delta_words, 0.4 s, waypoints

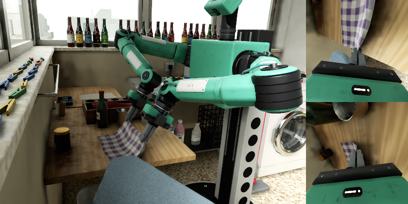R -98 377 1000, -47 87 -17, 81 50 30, 3. L -21 377 796, -47 87 -16, 81 50 30, 3. Camera 450, 1 28 96, 100 -3 0

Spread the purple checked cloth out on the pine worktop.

R right 38 down 27 away 13 tipnear 1 tipleft 2 open 2 L right 38 down 27 away 13 tipnear 1 tipleft 2 open 2
